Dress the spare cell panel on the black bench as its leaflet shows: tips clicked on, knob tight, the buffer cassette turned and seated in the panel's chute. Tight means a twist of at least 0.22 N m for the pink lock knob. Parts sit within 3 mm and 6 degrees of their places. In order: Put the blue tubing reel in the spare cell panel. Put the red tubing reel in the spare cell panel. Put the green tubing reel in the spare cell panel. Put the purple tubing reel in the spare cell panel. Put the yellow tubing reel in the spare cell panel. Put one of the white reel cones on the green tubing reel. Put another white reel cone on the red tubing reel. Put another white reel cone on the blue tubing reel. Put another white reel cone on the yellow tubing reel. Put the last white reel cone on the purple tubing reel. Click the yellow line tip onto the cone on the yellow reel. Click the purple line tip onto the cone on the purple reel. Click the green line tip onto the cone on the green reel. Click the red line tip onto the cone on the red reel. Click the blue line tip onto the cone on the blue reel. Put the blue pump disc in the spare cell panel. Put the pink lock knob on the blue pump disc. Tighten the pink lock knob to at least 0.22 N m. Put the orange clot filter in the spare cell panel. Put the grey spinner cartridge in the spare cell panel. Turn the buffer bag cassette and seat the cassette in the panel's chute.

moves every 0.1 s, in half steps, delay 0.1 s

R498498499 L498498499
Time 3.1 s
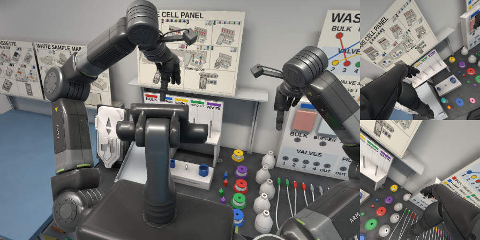C532 R574593406500600500531500595096t515488623i521606624m504606625r487607622l472604602e612597346 L491569409500600500469500405096t515512623i521394624m504394625r487393622l472396602e419564403

R497492497 L497494497
R497482495e499484496 L497482495e499486496
R497466495502500500500e496470491 L496468493502500500500e498472492
R496454493e495456489 L496454491e498460490
R497446495e491450490 L497446495e502456491
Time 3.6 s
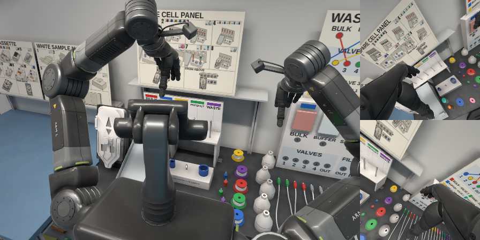C532 R574589405500600501531500595096t515488623i521606624m504606625r487607622l472604602e611594346 L491565409500600500469500405096t515512623i521394624m504394625r487393622l472396602e419561402

R498442499e492446492 L498442499e504454493
R498446500e492446492 L498448500e503456493
R498452500e494452491 L498454500e501458494
R498452500e496452491 L498454500e501458496
R498454499e496452491 L498454499e499458496
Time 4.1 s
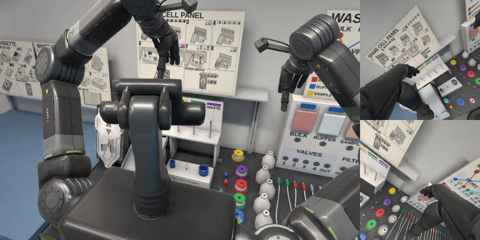C532 R574576405500600500531500595096t515488623i521606624m504606625r487607622l472604602e609581343 L491552408500600500469500405096t515512623i521394624m504394625r487393622l472396602e420549400

R498454499e496452491 L498454499e499458496
R498456500e496454493 L498456500e499460496
R500456500e496454493 L498456500e501460498
R498456500e497456495 L498456500e501460498
R498458500e497458495 L500458500e500460498
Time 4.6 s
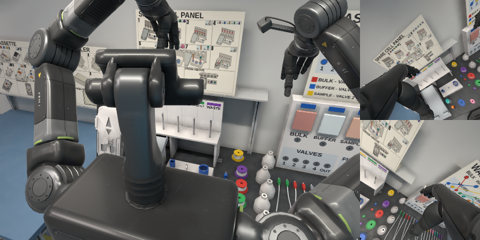C532 R574565405500600500531500595096t515488623i521606624m504606625r487607622l472604602e608570341 L491541408500600500469500405096t515512623i521394624m504394625r487393622l472396602e420539399

R498458500e497456497 L500458500e500458498
R500456500e499454494 L498458500e500458500
R500460500e501456494 L498460500e498460500
R498470500e501464496 L498470500e497466503
R498484499498500500500e501480498 L498484500
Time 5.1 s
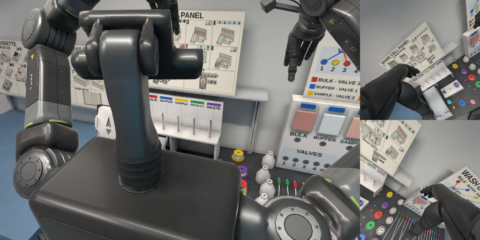C532 R574555406500600501531500595096t515488623i521606624m504606625r487607622l472604602e608559340 L491531409500600500469500405096t515512623i521394624m504394625r487393622l472396602e420529398

R498494499
hold
hold
L497496497
hold
B500499500
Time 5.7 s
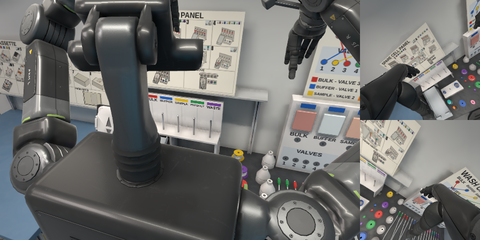C532 R574554406499600500531501595096t515488623i521606624m504606625r487607622l472604602e608556340 L491530409500600500469500405096t515512623i521394624m504394625r487393622l472396602e420526399

B500493500
B499483500
B498473499
B498463499
B497455499
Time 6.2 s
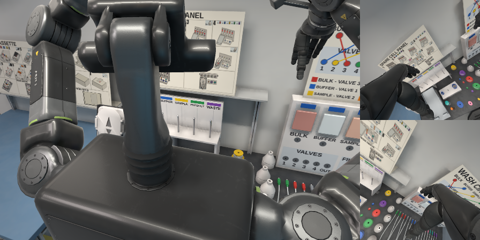C532 R581554403500600499532501595096t515488623i521606624m504606625r487607622l472604602e614556337 L498530407500600500469500405096t515512623i521394624m504394625r487393622l472396602e426526396

B497448499
B497446499
B497442499
B496443499
B496444499
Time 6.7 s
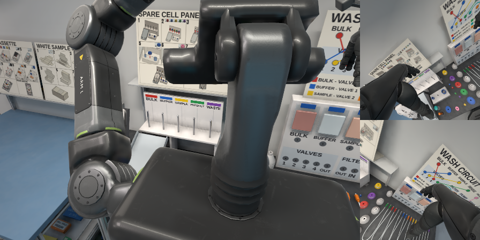C532 R610554392499600500532501595096t515488623i521606624m504606625r487607622l472604602e640556326 L527530395500600500468500405096t515512623i521394624m504394625r487393622l472396602e452526386

B497448499
B497453499
B498461499
B498470499
B499480499
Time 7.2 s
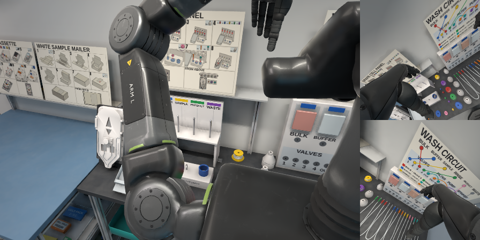C532 R635554381499600500532500595096t515488623i521606624m504606625r487607622l472604602e665556316 L552530385499600501468500405096t515512623i521394624m504394625r487393622l472396602e477526376

L488498503498500499500 B499490500
L492498500
hold
R498498499
hold
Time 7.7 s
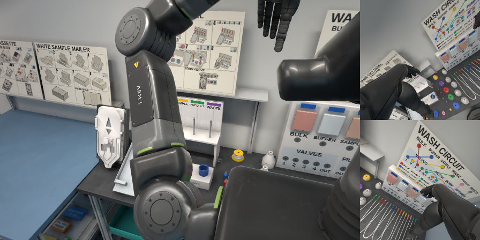C532 R636554380500600500532500595096t515488623i521606624m504606625r487607622l472604602e670556314 L553530384500600499468500405096t515512623i521394624m504394625r487393622l472396602e482526375

hold
hold
hold
hold
hold
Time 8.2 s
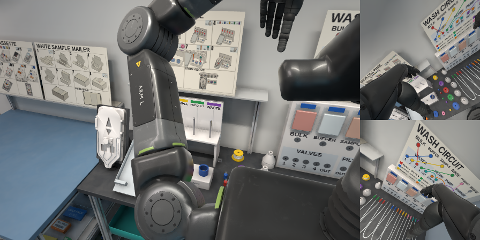C532 R637554380499600500532501595096t515488623i521606624m504606625r487607622l472604602e670556313 L555530384500600500468500405096t515512623i521394624m504394625r487393622l472396602e483526374

hold
Li501500500r500513502l500503502
Li502500500m501500500r501546492l502524507
Lm502500500r502561468l506556494
Li502500500r502551450l507561465
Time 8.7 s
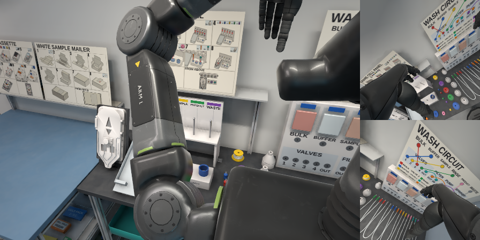C532 R637554380499600500532501595096t515488623i521606624m504606625r487607622l472604602e670556313 L554530384500600500468500405096t515512623i523395624m505394625r488438613l474423609e483526374

Lr501521456l504539454
Lr501505475l502511464
Ll500500488
Lt500499500i500503501m500501500r501500495l501499494
L495518497500504498500t500494501i500510501m500507500e480506501
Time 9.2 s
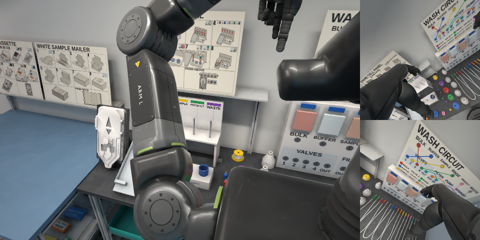C532 R637554380499600500532501595096t515488623i521606624m504606625r487607622l472604602e670556313 L554530384500600500468500405096t515512623i524395624m506394625r490460568l478462563e483526374

L493548496499510494500t500489501i500514501m500512500e453516503
L487578497496518493500t500486501i500511500m500512500e435536511
L485598495493522489500t500494501i500503500m500505500
L483608496493524489500t500495500i500502500m500505500
L485610497495524489500t500494500i500503500
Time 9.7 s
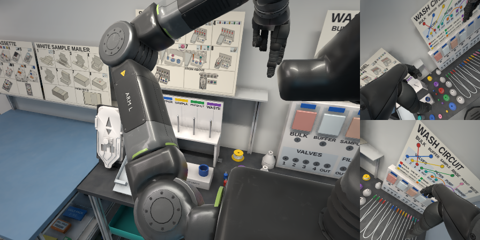C532 R637554380499600500532500595096t515488623i521606624m504606625r487607622l472604602e670556313 L553547383505600497456499410077t515499625i524408626m506406625r490459566l479461559e472533377

L487610497495526489500t500501500i500499500m500501500
L489610496495526489500t500498500i500501500m500501500e439584510
L490610494493524489500t500501500i500499500e437582502
L491610496493524489500
L491610496495524489500
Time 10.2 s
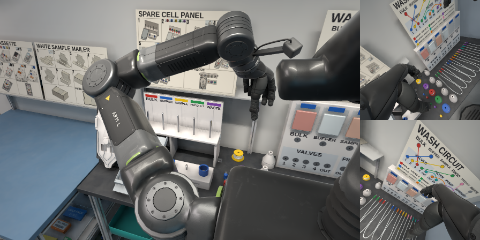C532 R637554380499600500532501595096t515488623i521606624m504606625r487607622l472604602e670556313 L550575383513599490438501422072t515496625i524410626m506409625r490459566l479461559e457554381

L489610498495524489500
L489610496496522491500
L489612496496522491500
L491610496496520491500e458560471
L491610496496518491500e464550469
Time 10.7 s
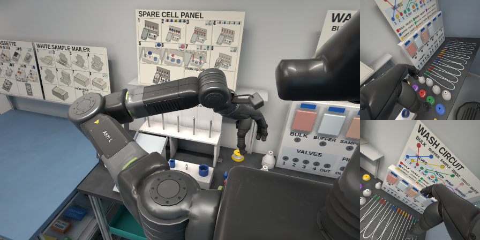C532 R637554380499600500532501595096t515488623i521606624m504606625r487607622l472604602e670556313 L548603382519597483423504436072t515497625i524410626m506409625r490459566l479461559e444574377

L493608496496516493500
L493610496496514493500
L493612497499512494500
L493610497499510494500
L495610497499510494500
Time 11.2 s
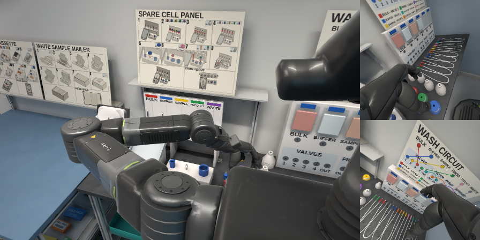C532 R637554380499600500532500595096t515488623i521606624m504606625r487607622l472604602e670556313 L547631381522595478416507446072t515497625i524410626m506409625r490459566l479461559e438586371

L495610497499510496500
L496610499499510496500e506534499
L496608499499508496500e511532502
L498594499499506496500
L497578497
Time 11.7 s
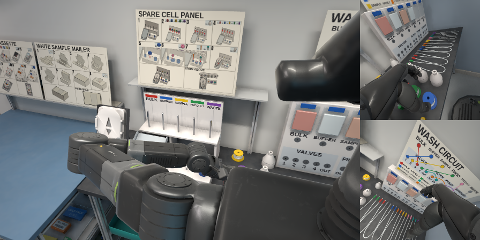C532 R637554380499600500532501595096t515488623i521606624m504606625r487607622l472604602e670556313 L546659381524594474412509453072t515497625i524410626m506409625r490459566l479461559e438596369

L498550499
L500520498500500500500
hold
hold
hold
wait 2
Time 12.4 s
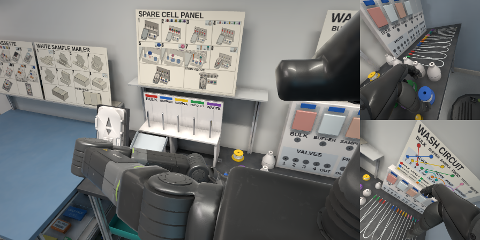C532 R637554380499600500532500595096t515488623i521606624m504606625r487607622l472604602e670556313 L546667381524593473412509454072t515497625i524410626m506409625r490459566l479461559e440600370

L500496500
hold
L500496498
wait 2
L500508498m500501500
L500520498t500496500i500504500m500505500
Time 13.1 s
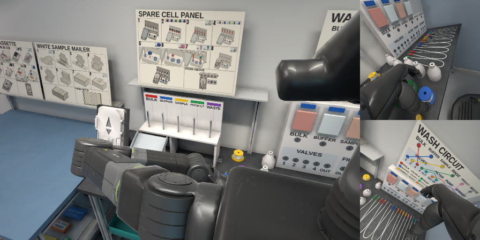C532 R637554380499600500532501595096t515488623i521606624m504606625r487607622l472604602e670556313 L546667381524593473412509454072t515497625i524410626m506409625r490459566l479461559e440600370

L501530498
L500536498i500504500m500505500
L500534498t500496500i500504500m501505500
L500528498i500504500m501505500
L500516498t500496500i500504500m500505500
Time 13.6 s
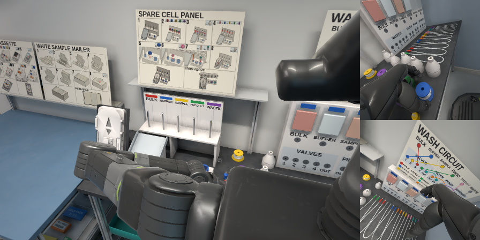C532 R637554380499600500532501595096t515488623i521606624m504606625r487607622l472604602e670556313 L546675381524593473412509454061t515492625i524415626m506416625r490459566l479461559e441603370

L500508498t500496500i500504500m500505500
L500502498t500496500i500505500m500505500
Lt500496500i500505500m500505500
Lt500496500i500505500m500505500
Lt500496500i500505500m500505500
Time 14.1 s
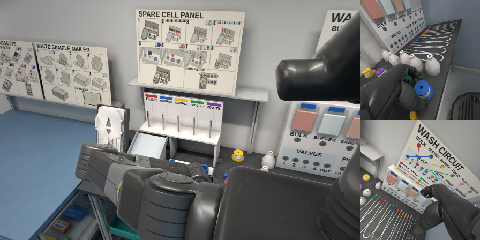C532 R637554380499600500532500595096t515488623i521606624m504606625r487607622l472604602e670556313 L546677381524593473412509454048t515486625i524422626m506424625r490459566l479461559e442604370

Lt500496500i500506500m500505500
Lt500496500i500506500m500505500
Lt500495500i500506500m500502500
Lt500499500i500501500
Lt500491499i499504499m500504499l500500499
L498484500500498500500t501483496i499508498m500508497r500500497l500500497
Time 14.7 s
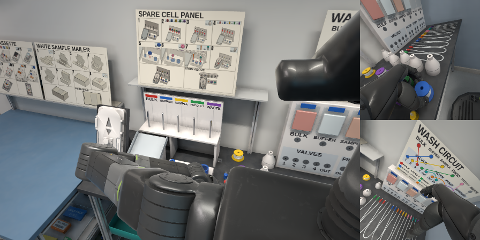C532 R637554380499600500532500595096t515488623i521606624m504606625r487607622l472604602e670556313 L546677381524593473412509454040t515483625i524428626m506429626r490459566l479461559e442604370

L497456503t502477494i499511497m499511496
L487430515502492500500t502478495r500500497
L472414531500482500500t502477495i499512497m500512496r500500497l501499498
L459410546500474500500l501499498
L454412552500472500500r500500497l501499498
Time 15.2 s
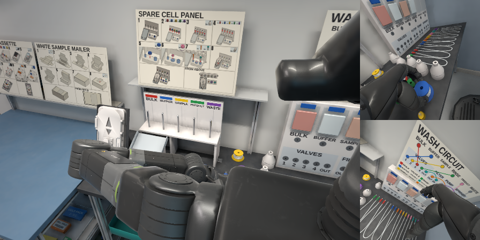C532 R637554380499600500532501595096t515488623i521606624m504606625r487607622l472604602e670556313 L543665384526593475415510448036t515481624i524430625m506430625r490460562l479461556e437599367

L451416556500470502500r500500497l500500498
L448422561500466502500
L445430566500464500500r500499497l500500498
L444440568500462500500
L442450571498462500500
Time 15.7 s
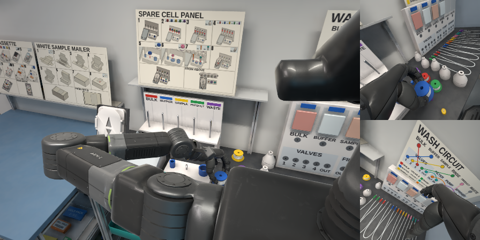C532 R637554380499600500532501595096t515488623i521606624m504606625r487607622l472604602e670556313 L531645399531594483432509427036t515481624i525430625m507430625r491459558l479460553e428589359

L442456571500462500500r499499499l500499499
L441462571500462502500
L442466569500462502500
L441466571500460502500
L442468571500460502500
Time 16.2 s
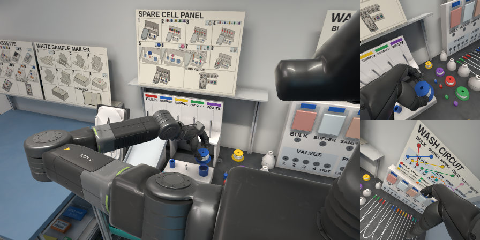C532 R637554380499600500532500595096t515488623i521606624m504606625r487607622l472604602e670556313 L516635418534594494460508409036t515481624i525430625m507430625r490458556l478459552e424584354

L442466571500462502500
L444468568500462502500e504490509
L444466568502462501500
L442466571502460501500
L442466571500460500500
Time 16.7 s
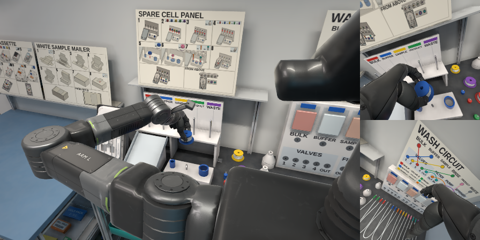C532 R637554380499600500532500595096t515488623i521606624m504606625r487607622l472604602e670556313 L502627436534594505492508401036t515481624i525430625m507430625r490458556l478459552e425582355

L444468568500462500500
L444466568500462502500
L442466569500460502500
L444466570500460502500
L444466570500460502500
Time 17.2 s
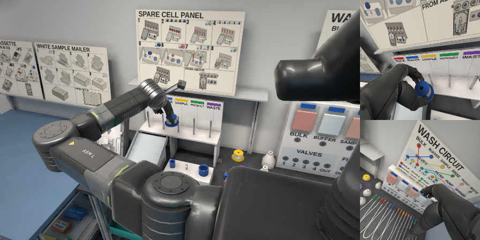C532 R637554380500600500532500595096t515488623i521606624m504606625r487607622l472604602e670556313 L487620454530594516526508404036t515481624i525430625m507430625r490458556l478459552e429583361

L456476566500466502500
L474496557502478501500
L491508541502488501500e525496527
Le514498515
hold
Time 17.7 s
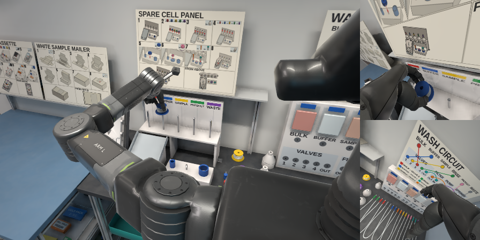C532 R637554380500600500532501595096t515488623i521606624m504606625r487607622l472604602e670556313 L477617470525594522548508413036t515481624i525430625m507430625r490458556l478459552e436583370

L501496496t503477495m499511497r500499499l500499499
hold
L502498500
L504506507499500502500
L503512514497500503500
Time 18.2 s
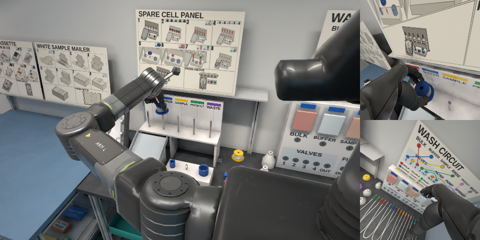C532 R637554380500600500532500595096t515488623i521606624m504606625r487607622l472604602e670556313 L477617471524594523548509413036t516481624i525430625m506430625r490457556l478458551e437583370

L502516510497500503500
L501520504
L501530498
L501540496
L501554496
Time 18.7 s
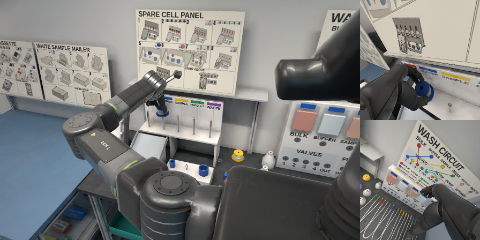C532 R637554380499600500532501595096t515488623i521606624m504606625r487607622l472604602e670556313 L477623473523595521548508413036t516481624i525430625m506431625r490457556l478458551e439584372

L501564498
L501568498
L501562498
L501544498e502508500
L501528498
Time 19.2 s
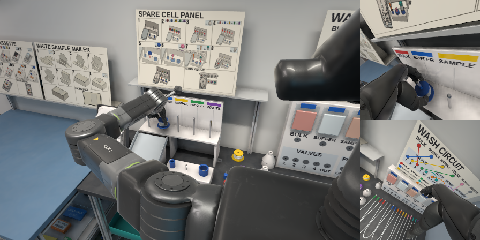C532 R637554380499600500532501595096t515488623i521606624m504606625r487607622l472604602e670556313 L477638473523595521548508413036t516481624i525430625m506431625r490457556l478458551e439590372

L501510498
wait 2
Lt501477494i497512497
hold
Lt500488498i499506499m500506498
L500496498t501500500i501500500m500501500
Lt500501500i501499500m500499500
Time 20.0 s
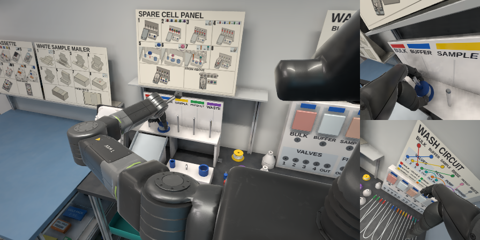C532 R637554380499600500532501595096t515488623i521606624m504606625r487607622l472604602e670556313 L477642473523595521548508413037t516482624i524430625m506430625r490457556l478458551e440590372

L499494496t500501500i500498500m500498500
L501486496t500501500i500498500m500497500
L501472496t500502500i500497500m500497500
L492456483t500507500i500491500m500490500r500501504l500502503
L478444458t499512500i499486500m500486500r500501503l500501503
L489450433t499512500i499485500m500485500r500502507l501502506
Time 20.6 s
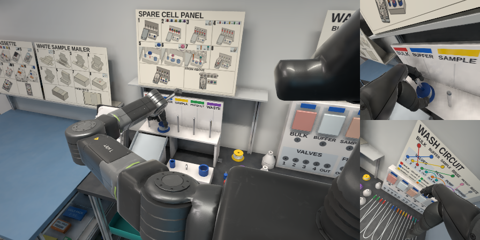C532 R637554380499600500532501595096t515488623i521606624m504606625r487607622l472604602e670556313 L476636471523595521548508413050t516488624i525422625m506422626r490458557l478459552e436587369

L521472415t499507500r500501504l501500504
L558496413l500500503
L580514420500498500500r500500502l500500502
L591526434r500500502
L598534443500498498500r500500502e525512527
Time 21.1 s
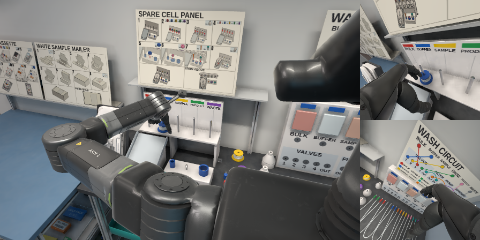C532 R636554380500600500532500595096t515488623i521606624m504606625r487607622l472604602e670556313 L483633454522595522549509413072t515497625i524410625m506410626r490459563l478460557e431586363

L597538447500496498500r500500502l500500501
L595536449
L597538447500498498500
L595536449501496498500r500500501l501501501
L595536447
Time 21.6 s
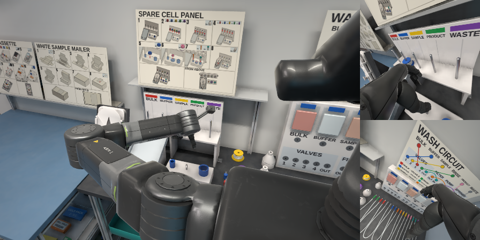C532 R637554380499600500532501595096t515488623i521606624m504606625r487607622l472604602e670556313 L507642441523595523551508415072t515497625i524410625m506410626r490459565l478460559e439592371

L595534447502496500500e567536542
L595536449e577536542
L595534449502496500500e578538537
L595536447e587544531
L597536447501496498500e592546526
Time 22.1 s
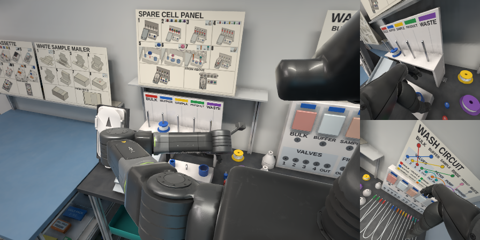C532 R637554380499600500532501595096t515488623i521606624m504606625r487607622l472604602e670556313 L531651429523594525554509417072t515497625i524410625m506410626r490459566l479461560e456601381

L593536450501496498500e595546519
L593538450e597546512
L578542457500498500500e585542505
L549550470500498500500e556536495
L523542484e529524493
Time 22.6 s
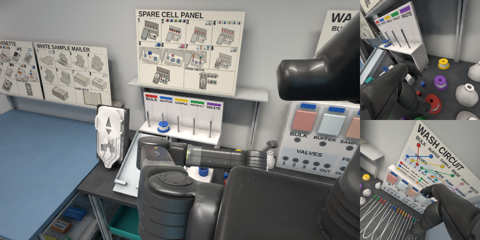C532 R637554380499600500532501595096t515488623i521606624m504606625r487607622l472604602e670556313 L554661417523594526557509418072t515497625i524410625m506410626r490459566l479461560e479613386

L507522494
L500504498
hold
hold
L498508500502500500500t500498500i500502500m500503500
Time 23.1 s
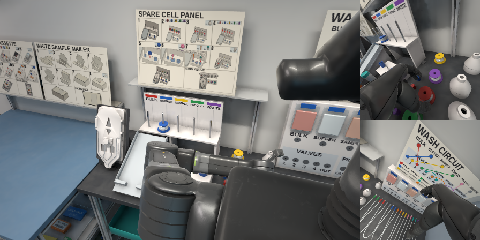C532 R637554380499600500532500595096t515488623i521606624m504606625r487607622l472604602e670556313 L557667415523594527557509418072t515497625i524410625m506410626r490459566l479461560e483616385

L498518500t500496500i500505500m500505500
L498530500t500496500
L498534499t500496500i500505500m500505500
L498532499t500496500i500505500m500505500
L498528499t500496500i500505500m500505500
